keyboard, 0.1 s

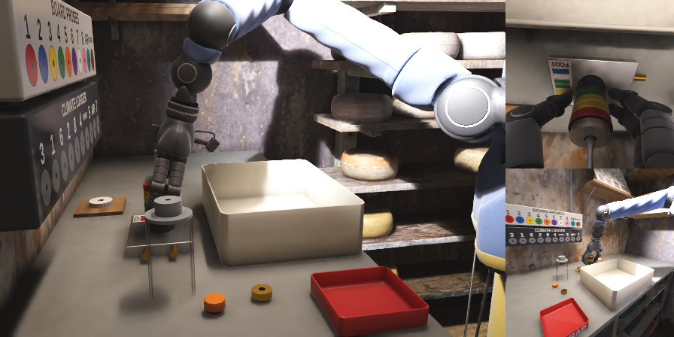R -187 290 871, -27 96 -5, 18 0 -98, 61, tips 0 -42 177, 15 41 178, -15 42 178. Base. Camera 1222, 0 24 97, 100 1 0

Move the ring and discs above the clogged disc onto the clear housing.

> x8 thumb 0 2 0 index 0 -2 0 middle 0 -2 0
